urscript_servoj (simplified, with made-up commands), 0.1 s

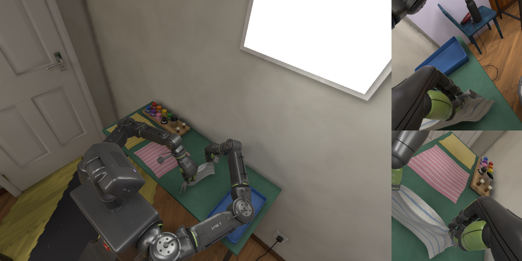R joints 81 22 -72 70 103 -73 -45, 543 -19 120, 0 0 -100, 1 100 0, 0, tips 18 46 122, 23 57 127, 4 52 125, -13 47 122, -28 49 109. L joints 78 33 -76 115 90 -65 -10, 369 -11 120, 0 0 -100, -1 100 0, 0, tips 18 -45 122, 21 -60 128, 4 -53 124, -13 -48 122, -27 -49 109. Torso joints 334. Base. Camera -57 -393 1076, 54 44 -72, 67 -74 5
right: servoj([1.4079, 0.3762, -1.2623, 1.2196, 1.7918, -1.2754, -0.7921])
right: rq_move(255)
right: set_thumb([0.018, 0.046, 0.122])
right: set_index([0.023, 0.057, 0.127])
right: set_middle([0.004, 0.052, 0.125])
right: set_ring([-0.013, 0.047, 0.122])
right: set_little([-0.028, 0.049, 0.109])
left: servoj([1.3676, 0.5681, -1.3199, 2.0038, 1.5756, -1.1300, -0.1740])
left: rq_move(255)
left: set_thumb([0.018, -0.045, 0.122])
left: set_index([0.021, -0.060, 0.128])
left: set_middle([0.004, -0.053, 0.124])
left: set_ring([-0.013, -0.048, 0.122])
left: set_little([-0.027, -0.049, 0.109])
set_torso([0.334])
set_base([0.000, 0.000, 0.0000])

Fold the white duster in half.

right: servoj([1.3953, 0.3713, -1.2656, 1.2168, 1.7851, -1.2652, -0.7974])
right: set_thumb([0.018, 0.058, 0.117])
right: set_index([0.019, 0.038, 0.120])
right: set_middle([0.005, 0.048, 0.123])
left: servoj([1.3634, 0.5718, -1.3418, 2.0105, 1.5564, -1.1040, -0.1737])
left: set_thumb([0.018, -0.058, 0.116])
left: set_index([0.020, -0.040, 0.120])
left: set_middle([0.005, -0.051, 0.122])
left: set_ring([-0.013, -0.049, 0.122])
set_base([0.000, 0.000, 0.0001])
